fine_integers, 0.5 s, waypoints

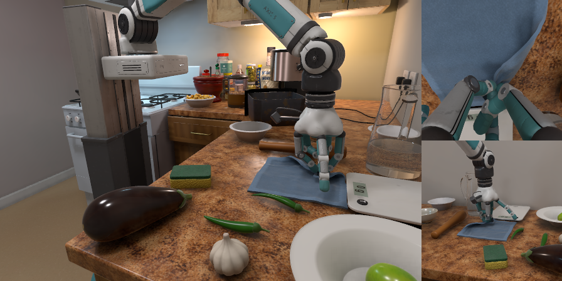R 675 -292 30, 5 1 -100, 94 34 4, 5, tips 0 -2 142, -20 7 93, 8 13 148, -8 13 148, -111 -36 130. Camera 596 -879 285, -28 91 -31, 96 28 -3
67474,-29242,2959,17838,25433,475,498,0,-184,14221,-1989,655,9323,784,1271,14784,-770,1252,14773,-11089,-3622,12968

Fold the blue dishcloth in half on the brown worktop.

67177,-29912,3967,16781,25861,201,128,0,62,14148,-1978,656,9321,731,1028,14684,-730,1028,14684,-11171,-3656,12884
